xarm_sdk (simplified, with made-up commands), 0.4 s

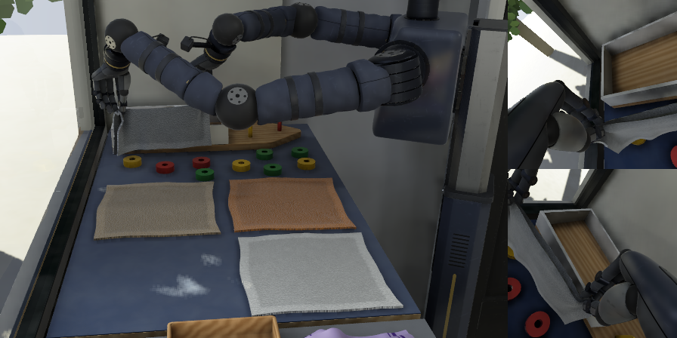R 561 153 1093, 1 2 -100, 87 -50 0, 0, tips 11 36 124, 21 49 125, 2 51 126, -13 47 121, -28 49 109. L 713 273 1093, -1 -1 -100, -79 62 0, 0, tips 18 -40 125, 22 -55 127, 4 -51 125, -12 -47 122, -28 -49 109. Base. Camera -88 1469 1544, 32 -86 -40, -93 -36 1
right.set_servo_cartesian([560.7, 153.1, 1092.7, -179.9, -1.2, 59.9])
right.set_gripper_position(0)
right.move_thumb(11.0, 35.6, 124.4)
right.move_index(21.2, 48.8, 125.2)
right.move_middle(2.4, 51.3, 126.2)
right.move_ring(-12.5, 46.7, 121.2)
right.move_little(-27.7, 48.8, 109.0)
left.set_servo_cartesian([712.5, 272.9, 1093.1, 179.9, -0.9, -128.0])
left.set_gripper_position(0)
left.move_thumb(17.5, -39.8, 124.8)
left.move_index(22.0, -55.1, 126.7)
left.move_middle(4.0, -50.6, 125.3)
left.move_ring(-12.5, -46.6, 122.0)
left.move_little(-27.6, -48.8, 109.0)
base.move(0.0, 0.0, 0.0)

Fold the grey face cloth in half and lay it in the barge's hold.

right.set_servo_cartesian([560.6, 153.0, 1092.7, -179.9, -1.2, 60.0])
right.move_thumb(18.4, 67.7, 110.3)
right.move_index(19.4, 31.5, 116.7)
right.move_middle(4.3, 41.2, 120.9)
right.move_ring(-12.5, 46.5, 121.1)
right.move_little(-27.9, 48.8, 108.8)
left.set_servo_cartesian([712.9, 273.1, 1093.0, 179.9, -0.8, -128.0])
left.move_thumb(18.5, -70.7, 109.4)
left.move_index(19.7, -34.9, 118.1)
left.move_middle(4.9, -42.7, 120.6)
left.move_little(-27.2, -48.8, 108.7)
base.move(0.1, 0.0, 0.0)
